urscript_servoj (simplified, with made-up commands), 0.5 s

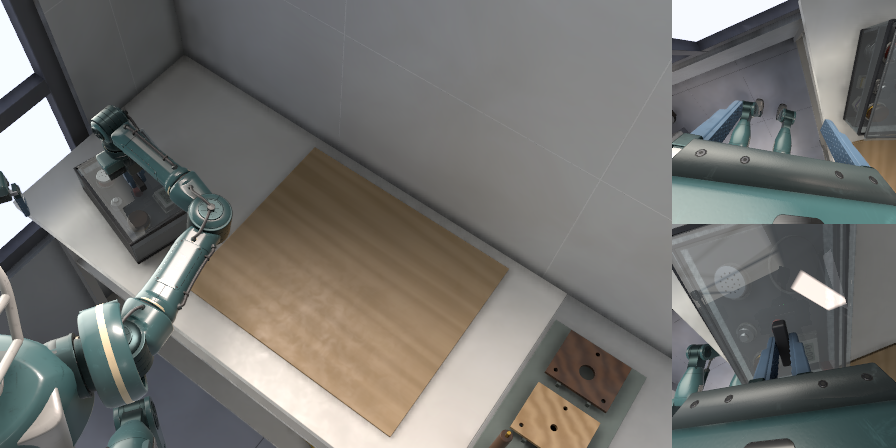R joints 83 49 -76 79 81 -101 12, 534 -333 923, -2 -6 -100, 29 -95 5, 16. L joints 108 5 -91 75 -73 95 -109, 463 -42 1028, 0 0 -100, 0 -100 0, 110. Torso joints 335. Base. Camera -525 -370 2386, 46 -21 -86, -36 -93 3
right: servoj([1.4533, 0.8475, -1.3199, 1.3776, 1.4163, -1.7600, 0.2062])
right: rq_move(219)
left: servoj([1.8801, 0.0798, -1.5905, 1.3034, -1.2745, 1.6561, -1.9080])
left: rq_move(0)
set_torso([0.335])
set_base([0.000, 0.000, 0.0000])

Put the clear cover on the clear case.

right: servoj([1.4546, 0.8211, -1.3195, 1.3635, 1.4125, -1.7620, 0.2172])
right: rq_move(235)
left: servoj([1.8803, 0.0804, -1.5905, 1.3046, -1.2745, 1.6558, -1.9075])
set_base([0.000, 0.000, -0.0001])
